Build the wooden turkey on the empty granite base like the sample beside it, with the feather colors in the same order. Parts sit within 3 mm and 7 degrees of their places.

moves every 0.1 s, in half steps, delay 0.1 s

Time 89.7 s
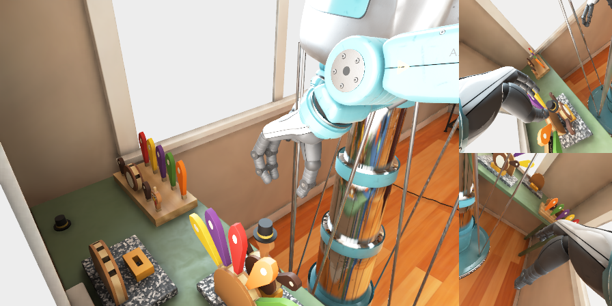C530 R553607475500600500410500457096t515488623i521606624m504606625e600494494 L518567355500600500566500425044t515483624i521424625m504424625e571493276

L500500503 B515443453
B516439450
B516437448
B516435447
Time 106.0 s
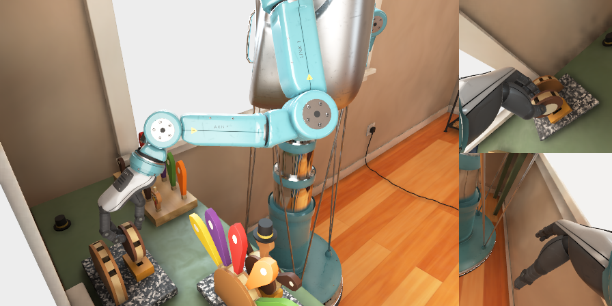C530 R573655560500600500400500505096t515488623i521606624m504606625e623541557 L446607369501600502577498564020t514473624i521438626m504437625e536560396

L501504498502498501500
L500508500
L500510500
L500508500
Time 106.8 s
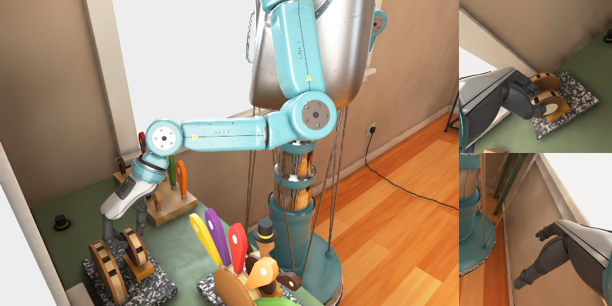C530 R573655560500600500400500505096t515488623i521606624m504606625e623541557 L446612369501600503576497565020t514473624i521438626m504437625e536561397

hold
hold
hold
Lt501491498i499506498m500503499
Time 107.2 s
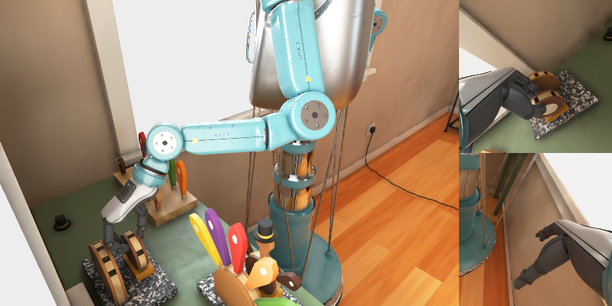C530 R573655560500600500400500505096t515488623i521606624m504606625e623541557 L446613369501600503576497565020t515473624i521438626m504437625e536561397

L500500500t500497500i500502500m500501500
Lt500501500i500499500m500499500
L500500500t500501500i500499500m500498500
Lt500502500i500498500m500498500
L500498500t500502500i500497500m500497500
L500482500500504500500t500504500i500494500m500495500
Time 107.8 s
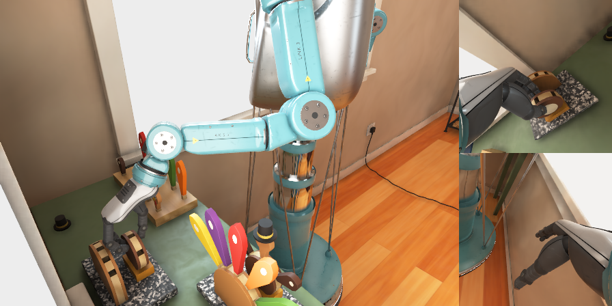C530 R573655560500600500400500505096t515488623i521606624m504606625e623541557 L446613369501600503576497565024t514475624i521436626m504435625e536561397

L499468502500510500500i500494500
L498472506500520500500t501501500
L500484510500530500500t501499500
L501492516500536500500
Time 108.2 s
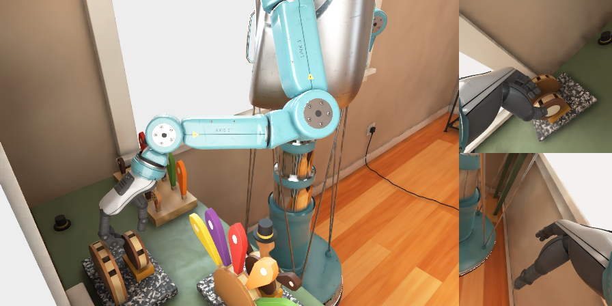C530 R573655560500600500400500505096t515488623i521606624m504606625e623541557 L446609370502600502581497559033t514478624i521430626m504430625e537559394

L501494518502538501500e517466458
L501496518502538501500
L501496518500538500500
L501496518500538500500
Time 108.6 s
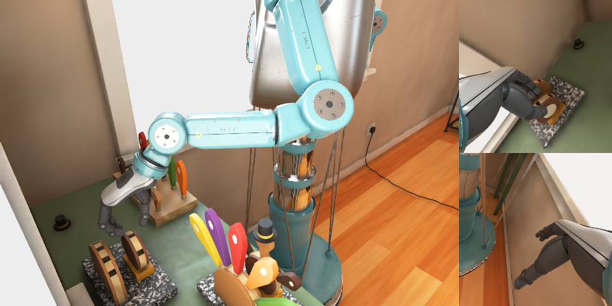C530 R573655560500600500400500505096t515488623i521606624m504606625e623541557 L446607373502600502594498534032t515477624i521429626m504430625e540553386

L501498518502538501500
L501498518502538501500
L501498518500538500500
L501498518500538500500
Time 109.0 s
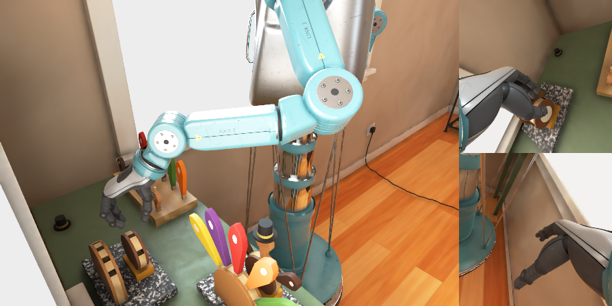C530 R573655560500600500400500505096t515488623i521606624m504606625e623541557 L446607377502600501600498506032t515477624i521429626m504430625e540545378

L501498518502538501500
L501498518502538501500
L501498518500538500500
L501498518500538500500
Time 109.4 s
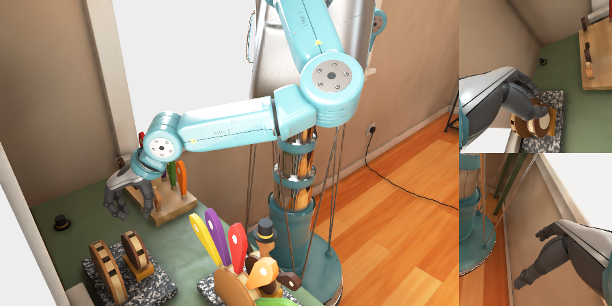C530 R573655560500600500400500505096t515488623i521606624m504606625e623541557 L447606381502600501598499478032t515477624i521429626m504430625e538538371

L501500518500538500500
L501500518500538500500
L503498520501538498500
L501498518503538500500
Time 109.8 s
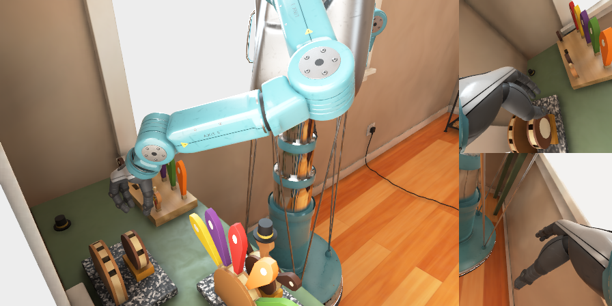C530 R573655560500600500400500505096t515488623i521606624m504606625e623541557 L447606385502600500587499451032t515477624i521429626m504430625e532533367

L500498520502538501500
L501500518500538500500
L501500518500538500500
L501500518500538500500
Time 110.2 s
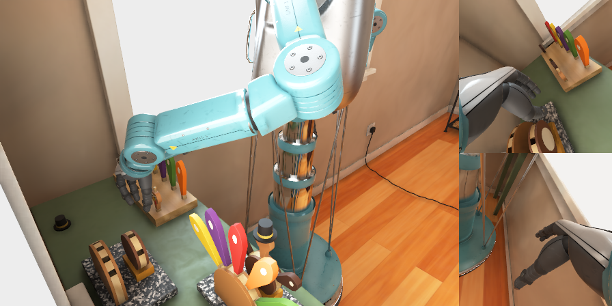C530 R573655560500600500400500505096t515488623i521606624m504606625e623541557 L447606390502600500570499429032t515477624i521429626m504430625e527532366

L501500518500538500500
L501500518500538500500
L501500518500538500500
L503500520500538500500
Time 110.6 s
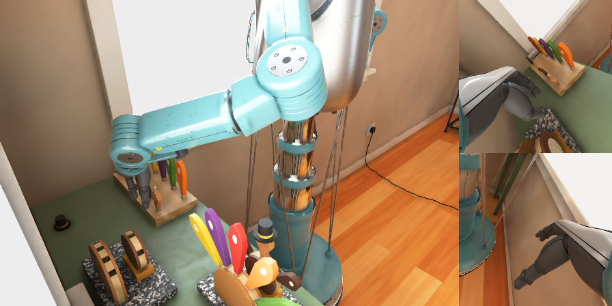C530 R573655560500600500400500505096t515488623i521606624m504606625e623541557 L447606394502600500547499412032t515477624i521429626m504430625e521532366

L503500520500538500500
L501500518500538500500
L501500518502538501500
L501500518502538501500
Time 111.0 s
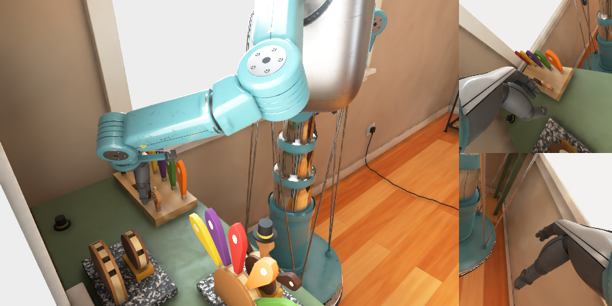C530 R573655560500600500400500505096t515488623i521606624m504606625e623541557 L448606398501600499520499402032t515477624i521429626m504430625e514532366

L501502518500538500500
L500502520500538500500
L500500520500538500500
L501500518500536500500
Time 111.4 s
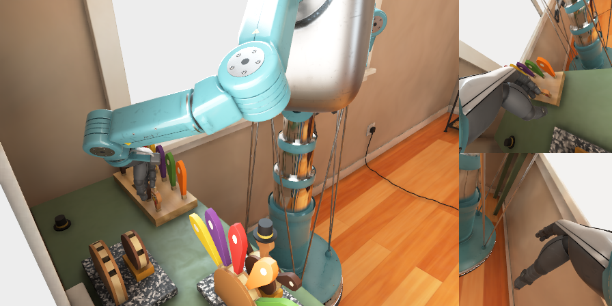C530 R573655560500600500400500505096t515488623i521606624m504606625e623541557 L448606402500600500492500400032t515477624i521429626m504430625e507533368

L501502518500536500500
L501502518500538500500
L501502518500538500500
L503502520500538500500
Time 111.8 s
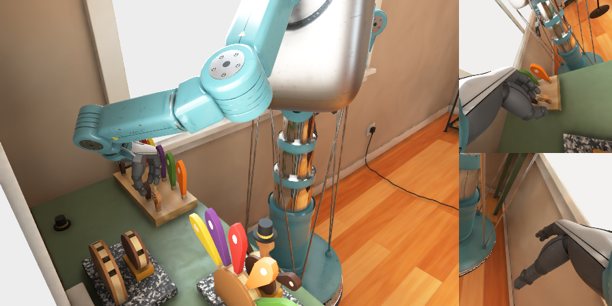C530 R573655560500600500400500505096t515488623i521606624m504606625e623541557 L448606406500600500464500407032t515477624i521429626m504430625e501535371

L501504518500538500500
L501504518500538500500
L501504518500536500500
L501504518500534500500
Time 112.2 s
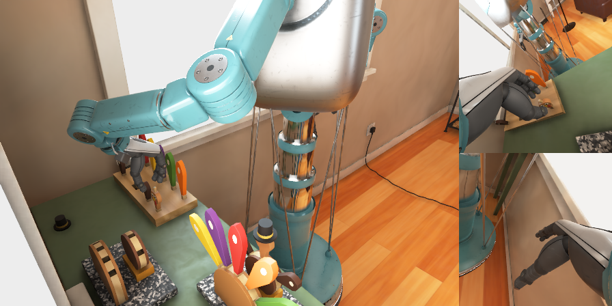C530 R573655560500600500400500505096t515488623i521606624m504606625e623541557 L449607410500600500439500420032t515477624i521429626m504430625e495537375

L501506516500530500500
L500512517500520500500
L500516517500510500500
L502512511
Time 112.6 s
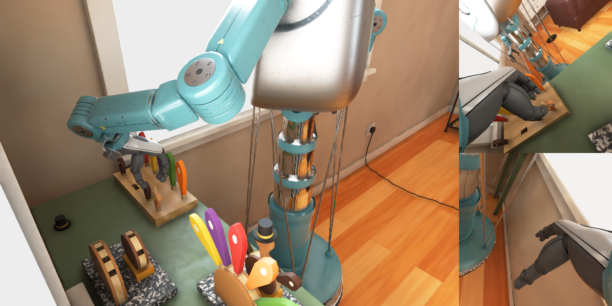C530 R573655560500600500400500505096t515488623i521606624m504606625e623541557 L449609413500600500424500435032t515477624i521429626m504430625e491539380

hold
hold
L500518500502502501500t500497500i500505500m500503500
L500536500t500495500i500507500m500505500
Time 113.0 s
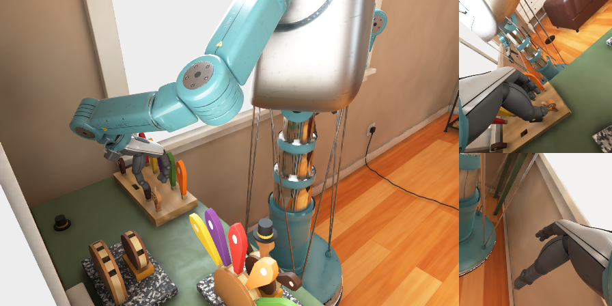C530 R573655560500600500400500505096t515488623i521606624m504606625e623541557 L449610415500600500423500436032t515477624i521429626m504430625e490541381

L502546501t500495500i500507500m500505500
L499544502500502500500t500495500i500507499m500505500
L499534502t500496500i500507499m500505500
L500520500500500500500t500496500i500506500m500505500
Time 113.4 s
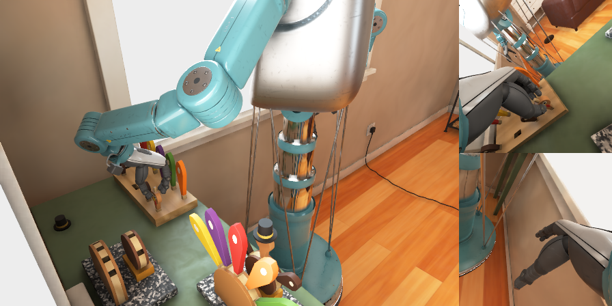C530 R573655560500600500400500505096t515488623i521606624m504606625e623541557 L449619415500600501422500438020t515472624i521437626m504435625e489544385

L500510500t500496500i500505500m500505500
Lt500495500i500505500m500505500
Lt500495500i500506500m500505500
Lt500501500i500501500m500505500
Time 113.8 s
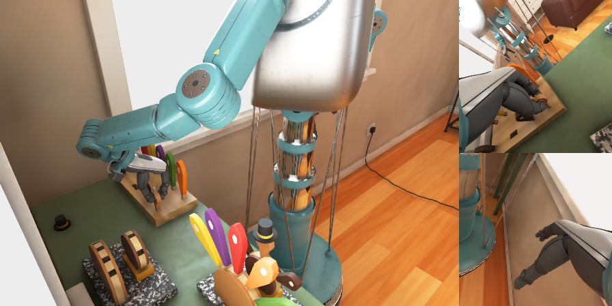C530 R573655560500600500400500505096t515488623i521606624m504606625e623541557 L449622415500600501422500438010t515468625i521443626m504441625e489545386

Lt500496499i499503499m500501499
Lt500491497i499505497m500501498
Lt501485496i499508497m500501499
Lt501485496i500508497m500503499
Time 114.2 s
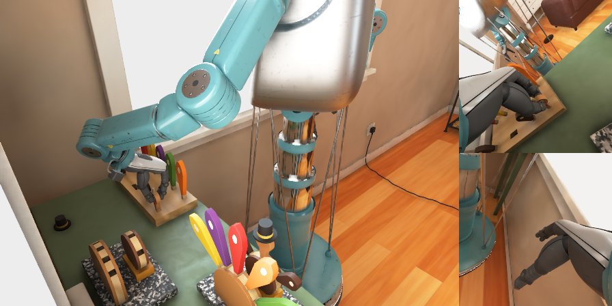C530 R573655560500600500400500505096t515488623i521606624m504606625e623541557 L449622415500600501422500438009t515468625i521444626m504443625e489545386

Lt502487496
Lt501488496i499510496m501505497
hold
Lm501505498
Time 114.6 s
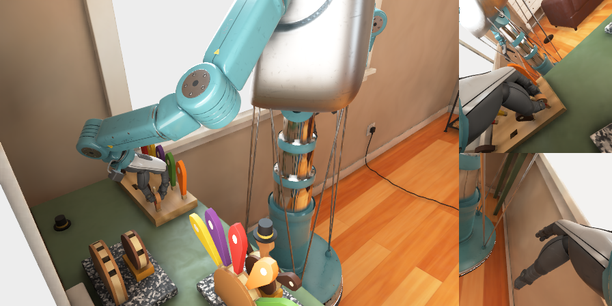C530 R573655560500600500400500505096t515488623i521606624m504606625e623541557 L449622415500600501422500438008t515466624i522444626m504442625e489545386

hold
hold
L500492500
L500482500
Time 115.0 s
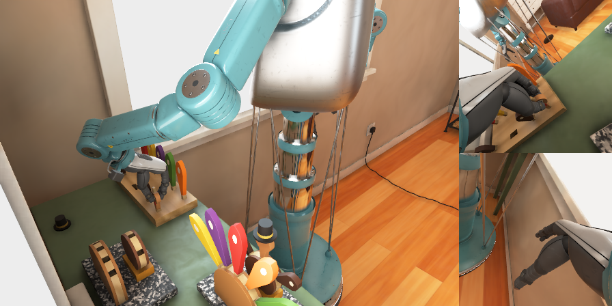C530 R573655560500600500400500505096t515488623i521606624m504606625e623541557 L449622415500600501422500438007t515466624i521444625m505443625e489545386

L500470500500496500500
L501462498500492500500
L500468493500480500500
L500478490500468500500
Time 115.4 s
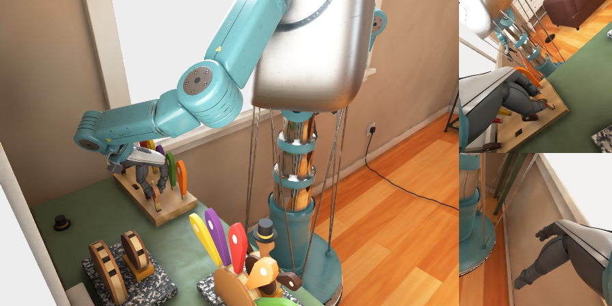C530 R573655560500600500400500505096t515488623i521606624m504606625e623541557 L449616415500600500424500435007t515466624i521444625m505443625e490543383

L500484487500462500500
L498486486500462500500
L498486483500462500500
L498488483500462500500
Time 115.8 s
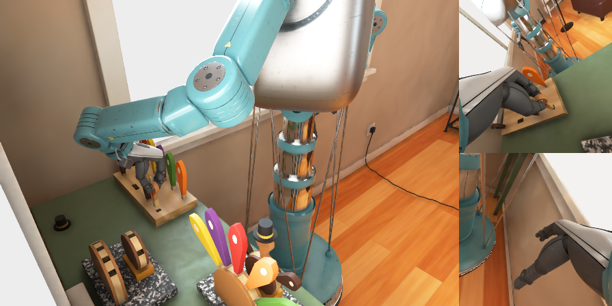C530 R573655560500600500400500505096t515488623i521606624m504606625e623541557 L449612412499600500443500418007t515466624i521444625m505443625e495540377

L499488482500462500500
L500488483500462500500
L499488482500462500500t502487496i500508497m500503498
L498488483500462500500
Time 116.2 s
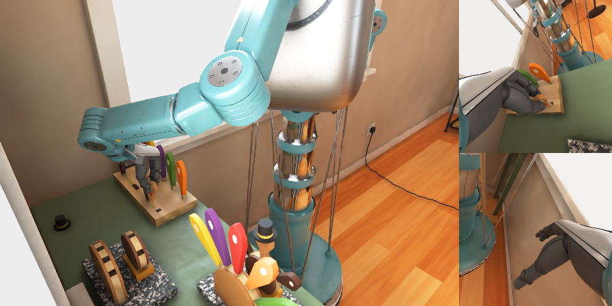C530 R573655560500600500400500505096t515488623i521606624m504606625e623541557 L449609409500600500468500405007t515466624i521444625m505443625e502537372

L498490483500462500500
L499490482500462500500
L500488483500462500500
L500490483500460500500e535484483
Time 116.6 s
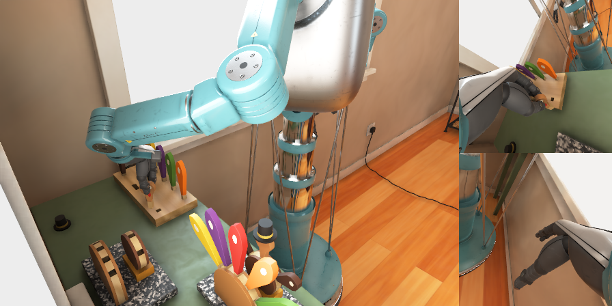C530 R573655560500600500400500505096t515488623i521606624m504606625e623541557 L448606405500600499497499400008t515466624i522444626m505443625e509534368

L499490482500460500500
L497490480500462500500
L499490482500462500500
L499490482500462500500
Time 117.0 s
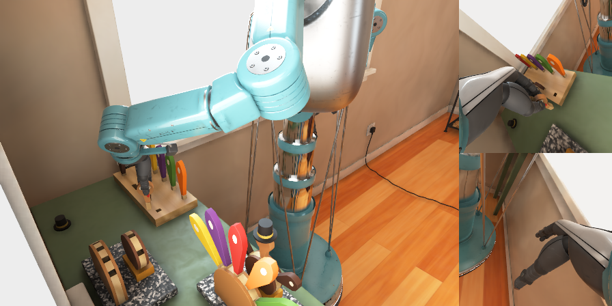C530 R573655560500600500400500505096t515488623i521606624m504606625e623541557 L448604401500600500526500403008t515466624i522444626m505443625e516532366

L499490482500462500500
L499490482500462500500
L499490482498462499500
L499490482498462499500
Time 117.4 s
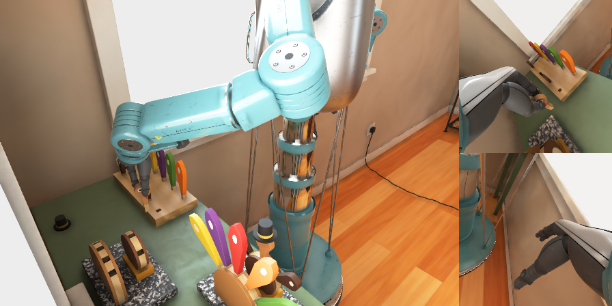C530 R573655560500600500400500505096t515488623i521606624m504606625e623541557 L447602397500600500552500415008t515466624i522444626m505443625e523531365

L499490482499462502500
L499490482499462502500
L499490482500462500500
L499492482500460500500
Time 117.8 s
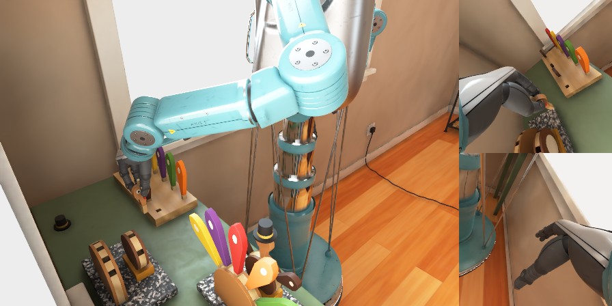C530 R573655560500600500400500505096t515488623i521606624m504606625e623541557 L447600393501600499574499433008t515466624i522444626m505443625e530530365

L499492482500460500500
L499490482500462500500
L499490482500462500500
L497490480500462500500
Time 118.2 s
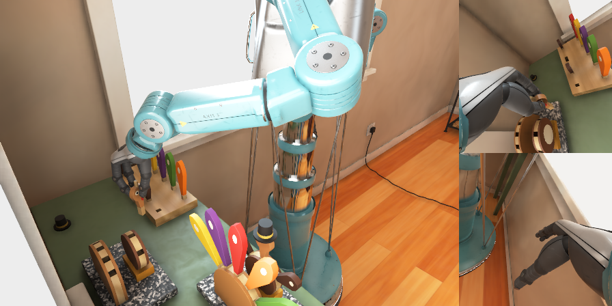C530 R573655560500600500400500505096t515488623i521606624m504606625e623541557 L447598389501600499590499457008t515466624i522444626m505443625e536531367

L499492482500462500500
L499492482498460499500
L497492480498460499500
L497492480500462500500
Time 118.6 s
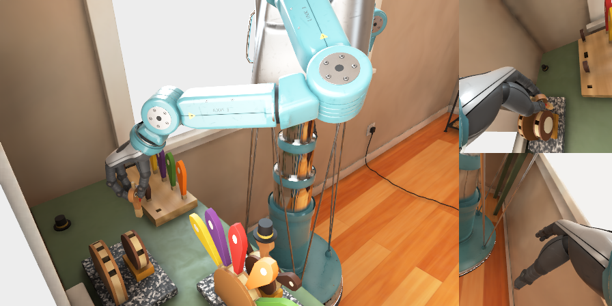C530 R573655560500600500400500505096t515488623i521606624m504606625e623541557 L447596385501600499599498485008t515466624i522444626m505443625e540537371

L499492482500462500500
L499492482500462500500
L499492482500462500500
L499492482498462499500
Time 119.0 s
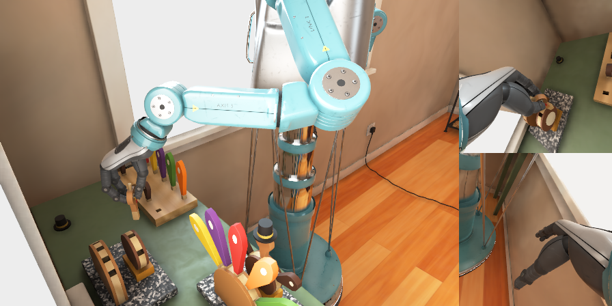C530 R573655560500600500400500505096t515488623i521606624m504606625e623541557 L446594380502600500599498513008t515466624i522444626m505443625e542543376

L497492480498462499500
L498494479500460500500t503487496m500504499
L500494480500460500500
L499494482498462499500
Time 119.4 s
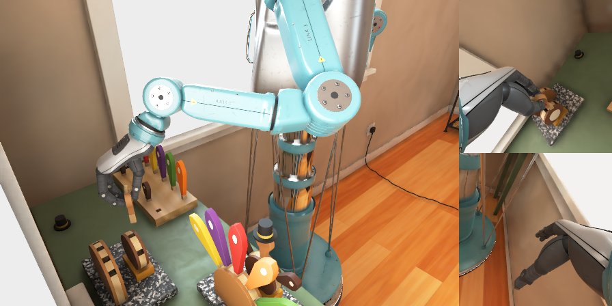C530 R573655560500600500400500505096t515488623i521606624m504606625e623541557 L446592376502600501591498541008t515466624i522444626m505443625e540549382

L499496482498466499500
L499498482500470500500
L497504480500480500500
L497512480498490499500
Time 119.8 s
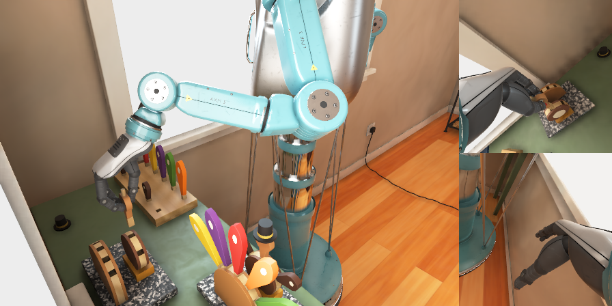C530 R573655560500600500400500505096t515488623i521606624m504606625e623541557 L446591372502600501577498564008t516466624i522444626m504443625e536554386

L500510487498496499500
hold
hold
hold
L502502501497502500500
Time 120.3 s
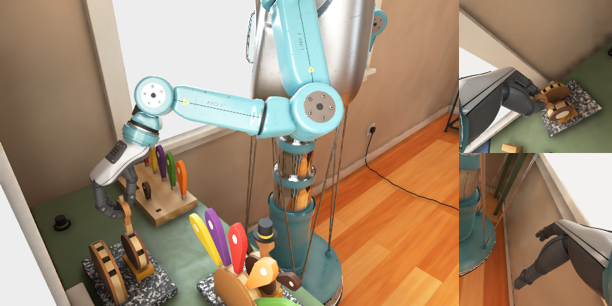C530 R573655560500600500400500505096t515488623i521606624m504606625e623541557 L445593369502600500574498567008t516466624i522444626m504443625e535554386

hold
L502504501498504499500
L502504501498504499500
L502506501
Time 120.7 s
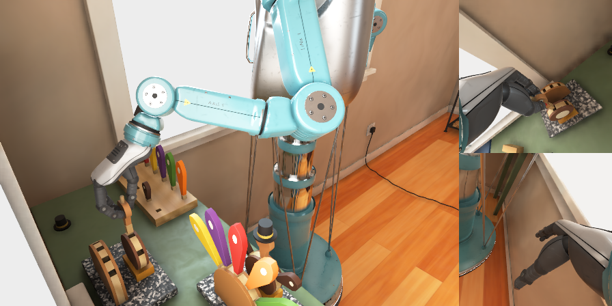C530 R573655560500600500400500505096t515488623i521606624m504606625e623541557 L446593370503600499575499566008t516466624i522444626m504443625e536554386

L502508501
L500508500
L500508500
L500512500
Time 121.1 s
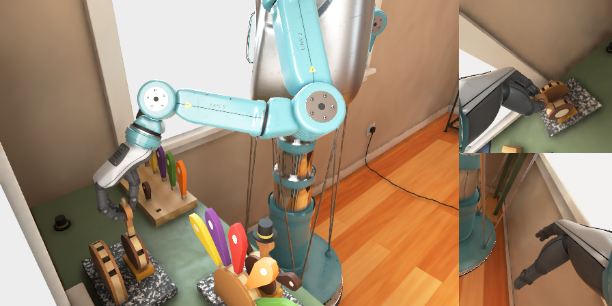C530 R573655560500600500400500505096t515488623i521606624m504606625e623541557 L446595370503600498576499565008t516466624i522444626m504443625e536554387

L500516500
L500516500
L500518500
L500516500
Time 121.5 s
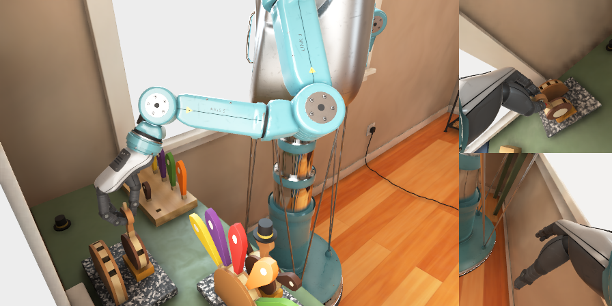C530 R573655560500600500400500505096t515488623i521606624m504606625e623541557 L446598370503600499576499565008t516466624i522444626m504443625e537555388

L500512500
L500508500
hold
L500500500
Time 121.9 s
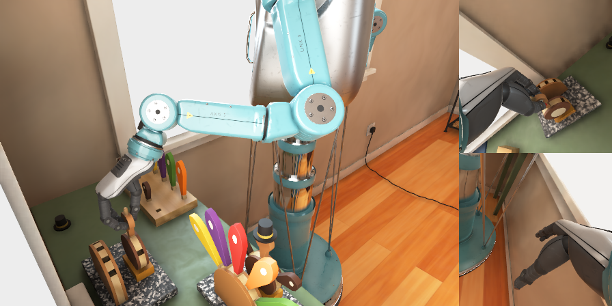C530 R573655560500600500400500505096t515488623i521606624m504606625e623541557 L446601370503600498576499565007t516466624i522444626m504443625e537556388

hold
Lt501490497i499506498m500502499
Lt500497499i500502499m500501499
L500498500t500501500i500499500m500499500
Lt500501500i500499500m500499500
L500498500t500502500i500498500m500498500
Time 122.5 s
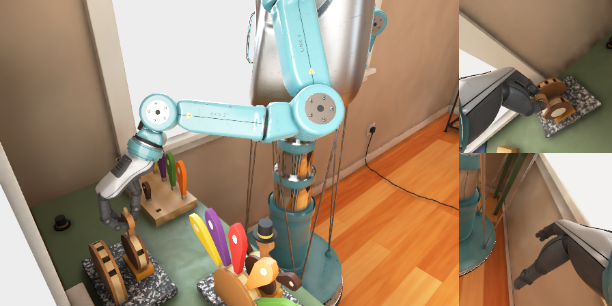C530 R573655560500600500400500505096t515488623i521606624m504606625e623541557 L446601370503600499576499565009t516467625i522443626m504442625e537556388

Lt500502500i500498500m500497500
L499496502t500506500i500493500m500494500
L492482507t500510500i500488500m500489500e494494491
L481468518502500501500t500507500
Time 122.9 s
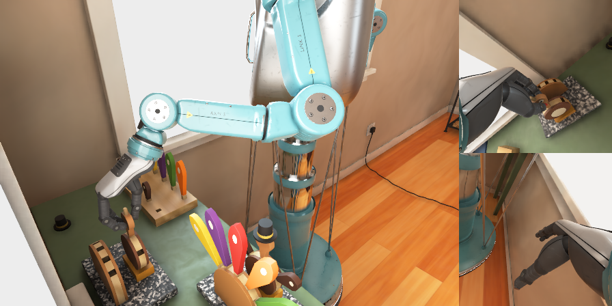C530 R573655560500600500400500505096t515488623i521606624m504606625e623541557 L446600370503600498576499565015t516470625i522440626m504439625e536556388

L461474546505500504500
L442490571505500506500
L437502585507502508500
R500500500 L439508592508502506500
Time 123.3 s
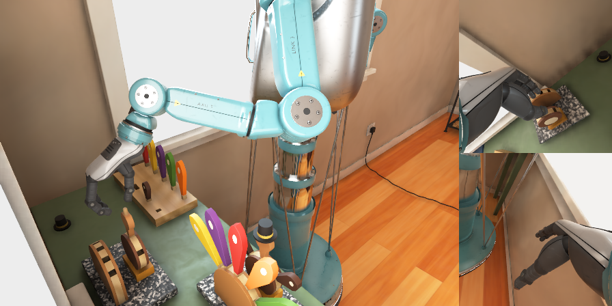C530 R573655560500600500400500505096t515488623i521606624m504606625e623541557 L438595379500600501576499565032t515477625i522430626m504430625e529557389

L445510594508500506500
L448510596507500508500
L453514600508502509500
L458514601508502509500e463518550
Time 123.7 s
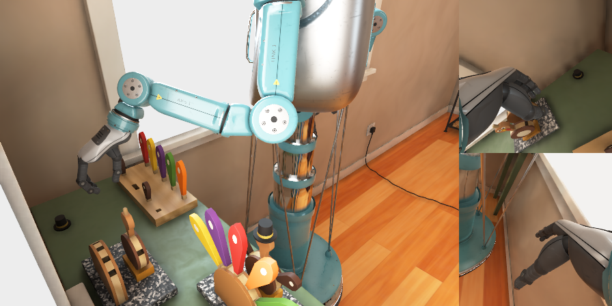C530 R573655560500600500400500505096t515488623i521606624m504606625e623541557 L426597399495600506576499565032t515477625i522430626m504430625e518563399

L462516601508502506500
L466518602508502506500
L472520604510500507500
L478520606508500509500e481510558
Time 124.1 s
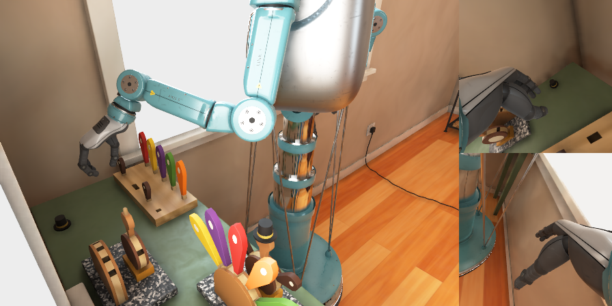C530 R573655560500600500400500505096t515488623i521606624m504606625e623541557 L417601421490599512577500564032t515477625i522430626m504430625e510567411

L483522607507502508500e479504539
L487526605507502508500e475498524
L493528597508502506500e476496519
L497528585506500505500e478496513
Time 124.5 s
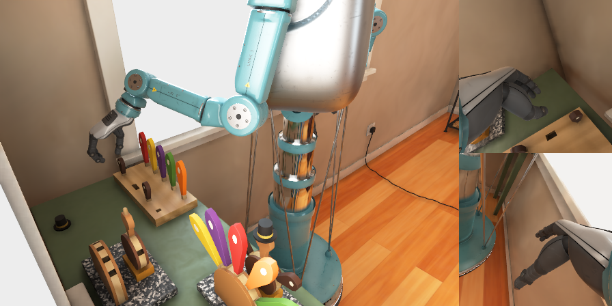C530 R573655560500600500400500505096t515488623i521606624m504606625e623541557 L413606445485597517577500563032t515477625i522430626m504430625e506568421

L502530561505500504500e486498512
L503526537
L502516517
hold
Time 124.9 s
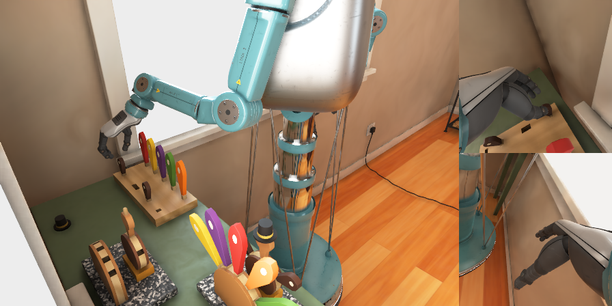C530 R573655560500600500400500505096t515488623i521606624m504606625e623541557 L413612459483596521577500563032t515477625i522430626m504430625e502568424

hold
hold
hold
L501514498t500496500i499504500m500503500
L501530498t500494500i499506500m500505500e497498490
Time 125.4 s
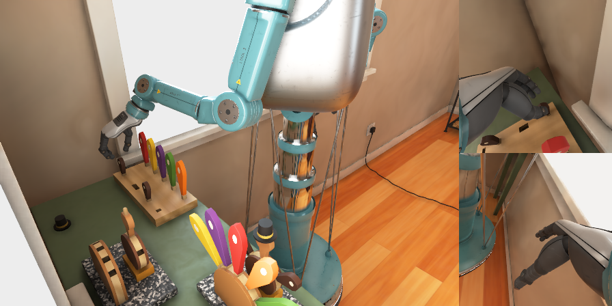C530 R573655560500600500400500505096t515488623i521606624m504606625e623541557 L413613459483596521577500563032t515477625i522430626m504430625e503568425

L503536500499502502500t500494500i500506500m500505500e497498490
L501534498t500495500i500507500m500505500e499500494
L501526498t500495500i500507500m500505500e498500496
L500516500t499495500i500507500m500505500e495498494
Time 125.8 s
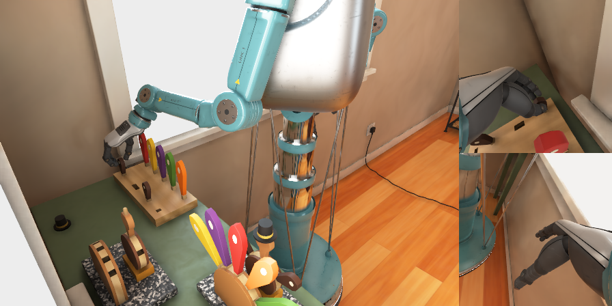C530 R573655560500600500400500505096t515488623i521606624m504606625e623541557 L413620459482596520578501563019t516470625i521437626m504436625e502567424

L500508500t499495500i500507500m500505500
Lt500495500i500507500m500505500
Lt500500499i500502499m500505500
Lm500506500
